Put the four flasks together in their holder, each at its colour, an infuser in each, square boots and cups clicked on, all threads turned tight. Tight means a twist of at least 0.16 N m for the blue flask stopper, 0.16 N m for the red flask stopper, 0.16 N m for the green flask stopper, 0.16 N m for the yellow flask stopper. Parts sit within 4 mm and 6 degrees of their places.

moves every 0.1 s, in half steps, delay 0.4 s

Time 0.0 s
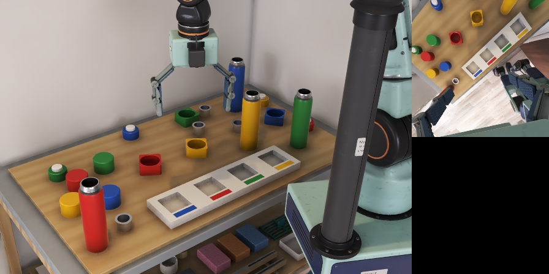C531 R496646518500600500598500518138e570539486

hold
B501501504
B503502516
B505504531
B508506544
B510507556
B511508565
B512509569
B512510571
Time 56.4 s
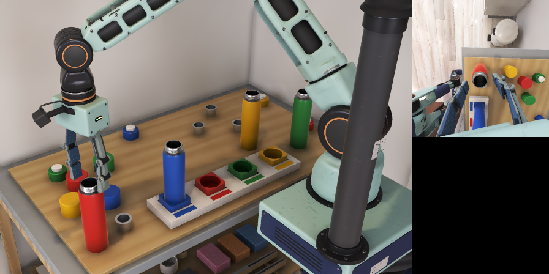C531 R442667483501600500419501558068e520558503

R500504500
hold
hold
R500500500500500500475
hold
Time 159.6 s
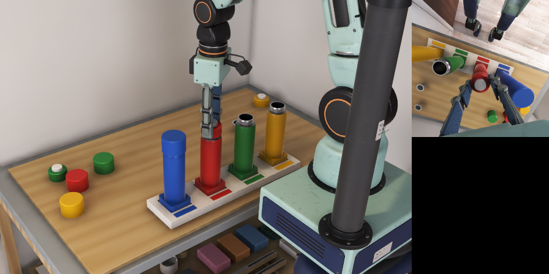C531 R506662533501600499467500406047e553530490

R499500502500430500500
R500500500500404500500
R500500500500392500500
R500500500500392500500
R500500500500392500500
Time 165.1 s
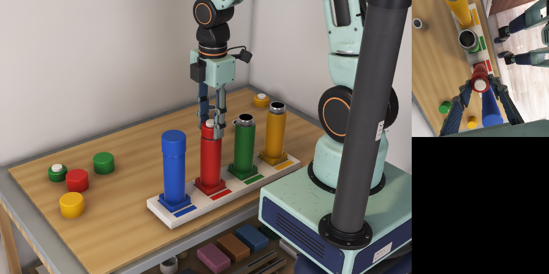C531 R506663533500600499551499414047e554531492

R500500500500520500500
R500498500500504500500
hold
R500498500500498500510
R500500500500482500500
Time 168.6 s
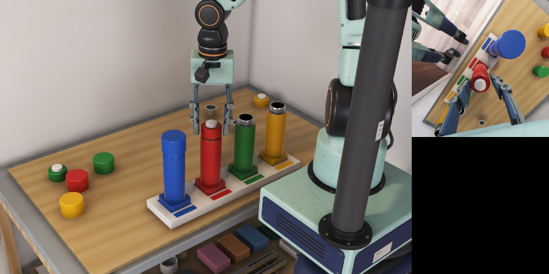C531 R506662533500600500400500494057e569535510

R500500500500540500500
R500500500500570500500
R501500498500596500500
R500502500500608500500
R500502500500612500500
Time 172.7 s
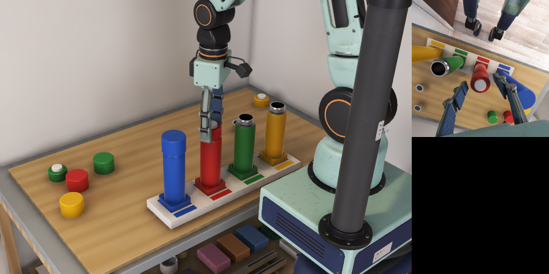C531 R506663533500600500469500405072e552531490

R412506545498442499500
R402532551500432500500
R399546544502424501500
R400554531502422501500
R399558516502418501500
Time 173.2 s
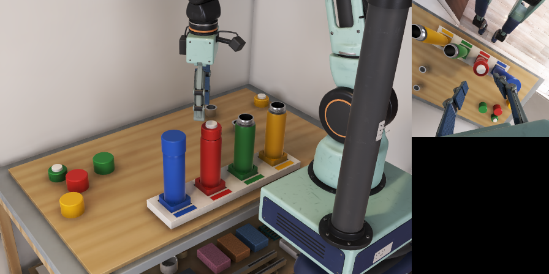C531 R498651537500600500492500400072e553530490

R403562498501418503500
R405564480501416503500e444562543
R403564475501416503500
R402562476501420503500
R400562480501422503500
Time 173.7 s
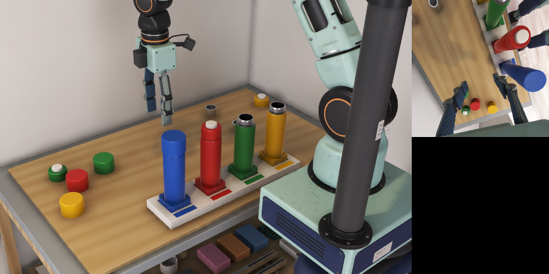C531 R471663547502600499559498419072e534544509

R396564482501424503500
R396564487501430503500
R400564489501436503500
R420554489501454503500
R444542492501470503500
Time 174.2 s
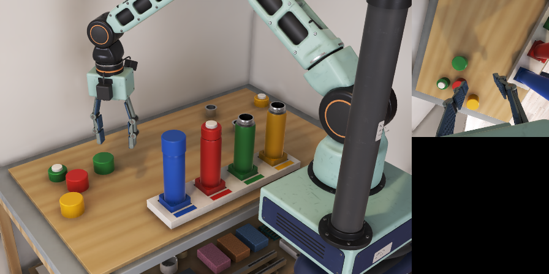C531 R445680542502600499599498484072e516564518

R472522497501486503500
R492508498501496503500
hold
hold
R497512501502500501500
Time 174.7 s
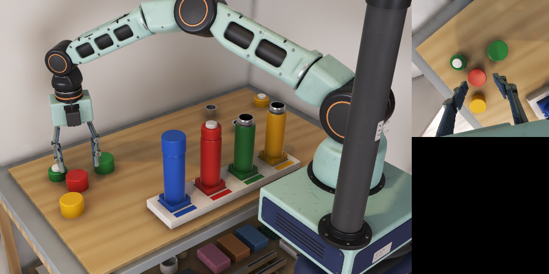C531 R422696539502600499594499534072e500590518

R498528499
R499538497
R500538500
R499532502
R500524500
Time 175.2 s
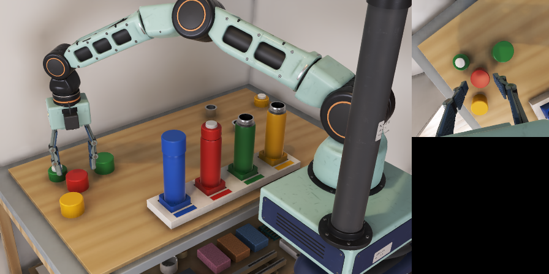C531 R421698539500600500594500535072e499592518

R500512500
hold
R500500500
hold
R500500500500500500474
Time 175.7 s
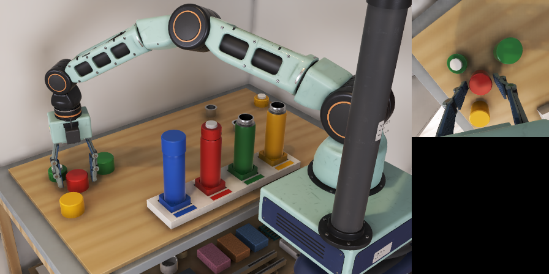C531 R421707538500600500594500535072e497597518

hold
hold
hold
hold
hold
R500496500
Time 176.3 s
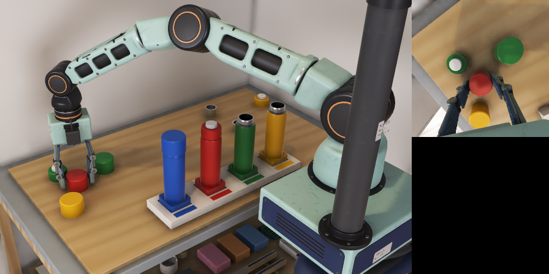C531 R421707538500600500594500535055e497597518

R500474500500498500500
R504446500499496502500
R528416500495488504500e544424524
R556400501491478507500e572398539
R580402503489470510500e596390542
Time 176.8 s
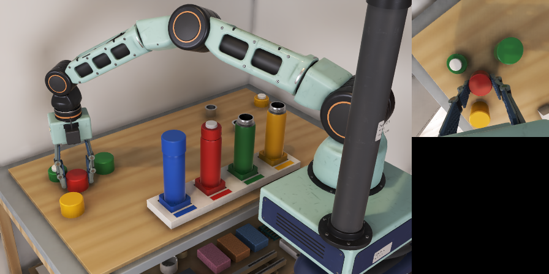C531 R421706538500600500593500536054e497597518

R597414502488466512500e612396539
R608424502491464511500e618410533
R611428501491466511500
R612430500491470511500
R610430499492476509500
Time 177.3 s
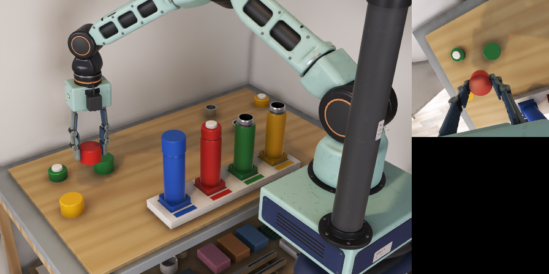C531 R434683539493600494585509552054e512575524

R610430496495486504500
R612430492
R617436488
R619448488e584446434
R622464487e575454426
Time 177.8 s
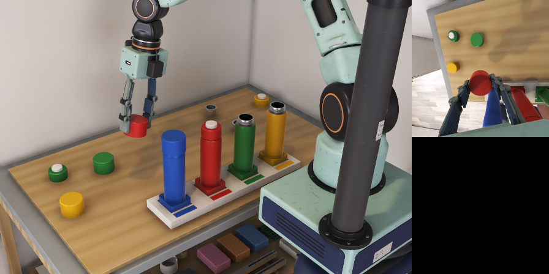C531 R464663539484598486567521571054e545552528

R619480485e557462420
R593500486
R562512490
R530510497
hold
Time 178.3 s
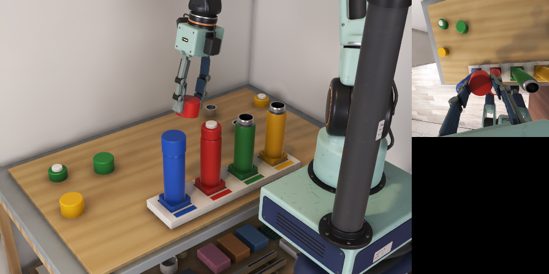C531 R496648536484598485566522572054e570535510

hold
hold
R500520500499498497500
R502538501
R498530499
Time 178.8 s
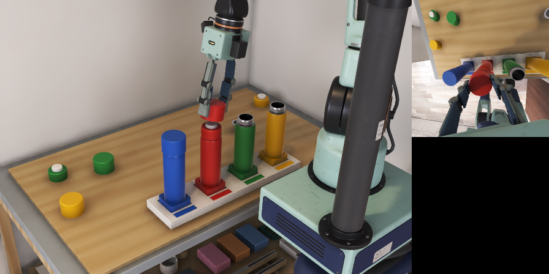C531 R507649535484598485566522572054e575531500

R497512493504500498500
R495506492512500488500
R494508494519500484500
R495514497520500482500
R498518496518500485500
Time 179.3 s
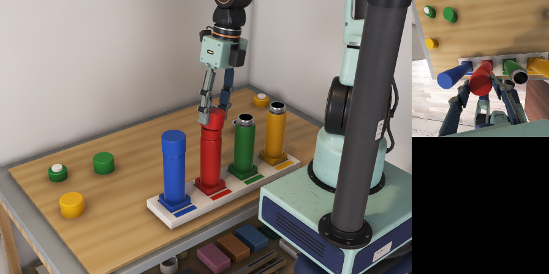C531 R507655534486598484565521573054e575533505

R498520499510500492500
R500518500
R502516501
R500512500
hold
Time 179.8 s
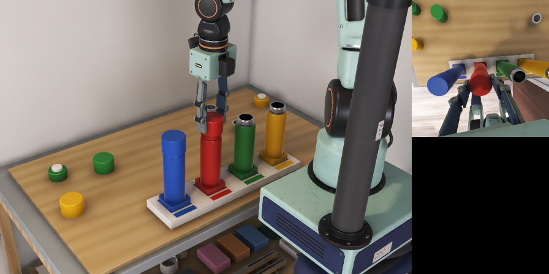C531 R506659533500600500567500574054e566532501

hold
R500512500
R501518498
R501514498
R501508498
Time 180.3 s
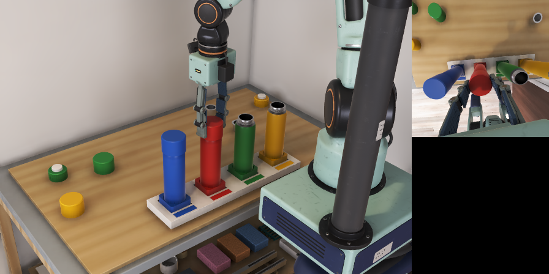C531 R506661533500600500567500574054e565533504

hold
hold
R502516501
R502520501
R501516498
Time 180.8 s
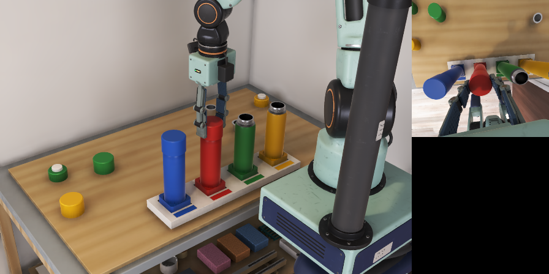C531 R506662533500600500567500574054e565533504

R501508498
hold
hold
R501518498
R501524498
R503518499
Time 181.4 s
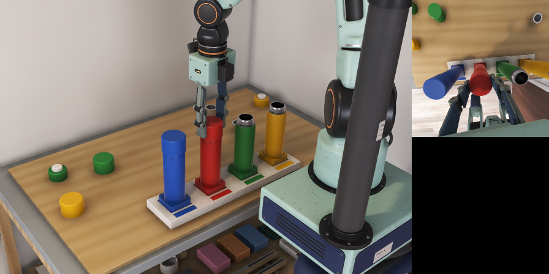C531 R506662533500600500567500574054e565533504

R503506499
hold
hold
R501494498498496499500
R500484500498494499500
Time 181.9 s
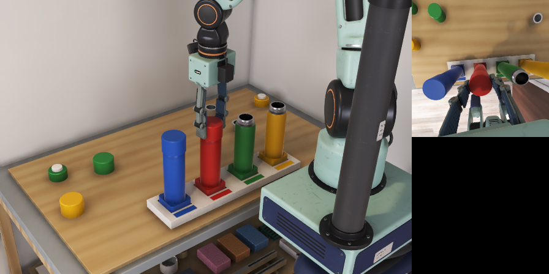C531 R506662533500600500567500574055e565533504

R500484500500494500500
hold
R500498500500500500500
hold
R500500500
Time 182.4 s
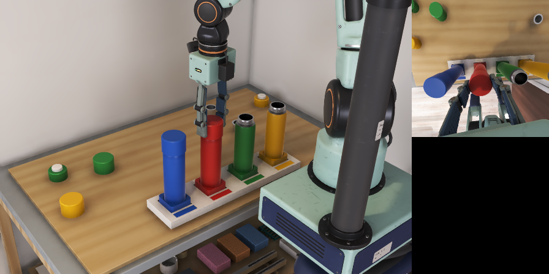C531 R506660533500600499565500576054e566532503

R500510500
R500520500
hold
R501506498
hold
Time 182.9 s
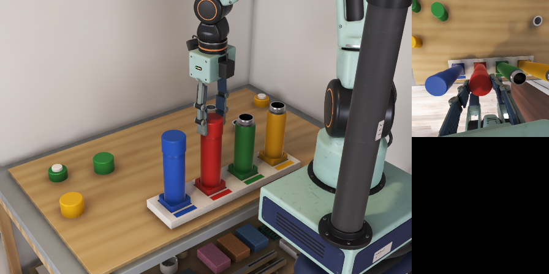C531 R506660533500600500564500577054e566532502

hold
R500506500498500499519
hold
R500504500500500500500
hold
